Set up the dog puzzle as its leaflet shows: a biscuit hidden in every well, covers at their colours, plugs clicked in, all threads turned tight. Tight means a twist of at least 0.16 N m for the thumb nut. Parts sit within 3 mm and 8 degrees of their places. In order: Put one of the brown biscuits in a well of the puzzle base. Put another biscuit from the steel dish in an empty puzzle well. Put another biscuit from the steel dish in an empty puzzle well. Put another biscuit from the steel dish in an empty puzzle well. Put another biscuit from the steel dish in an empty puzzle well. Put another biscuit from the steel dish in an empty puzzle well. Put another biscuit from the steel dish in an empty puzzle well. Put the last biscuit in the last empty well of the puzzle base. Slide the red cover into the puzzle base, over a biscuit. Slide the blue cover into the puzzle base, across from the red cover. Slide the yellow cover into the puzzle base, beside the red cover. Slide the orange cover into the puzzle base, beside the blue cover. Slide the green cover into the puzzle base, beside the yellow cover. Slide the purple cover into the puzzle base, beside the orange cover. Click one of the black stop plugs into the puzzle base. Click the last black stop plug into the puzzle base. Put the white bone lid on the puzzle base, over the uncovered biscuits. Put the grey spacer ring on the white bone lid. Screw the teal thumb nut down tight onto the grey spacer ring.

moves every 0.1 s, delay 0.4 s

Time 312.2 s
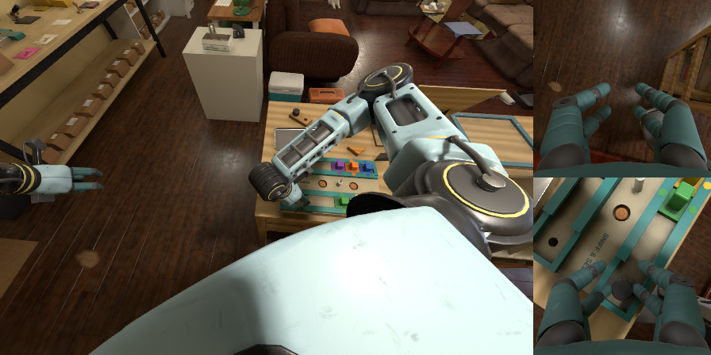C562 R525635305544587524548500412040t519472631i519528631m481522629r481478629e563559328 L377608302493591542599500517032t519524631i519477631m481476631r481524631e378543203

Rm500496499r500503499
R500499498m500497499r500502499
Rm500498500r500501500
Rm500499500r500499500
Rm500501500
Rm500501500r500499500
Rm500502501r500498501
Rm500504501r500497501
Rm500504501r500496501
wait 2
R501498500m500502500
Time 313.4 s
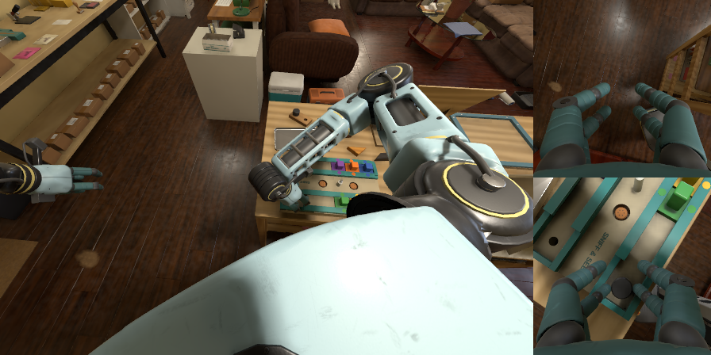C562 R525634305544587524548500412040t519472631i519528631m481526631r481474631e563559328 L377608302493591542599500517032t519524631i519477631m481476631r481524631e378543204

R501494500
R501486502500499501500m500501500
R502478507500498501500
R504476527500494500500
R507480549500489500500
R509489568500484500500
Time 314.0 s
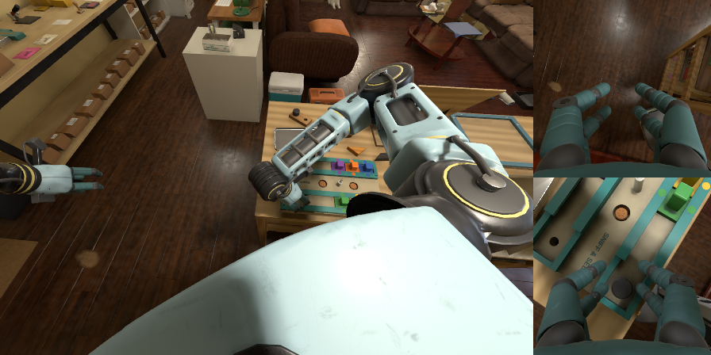C562 R525633305544587524548500412040t519472631i519528631m481528631r481472631e563558328 L377608302493591542599500517032t519524631i519477631m481476631r481524631e378543204

R509496578501480500500e532480490
R510500582501478500500
R509501583502476500500
R509502583502474500500
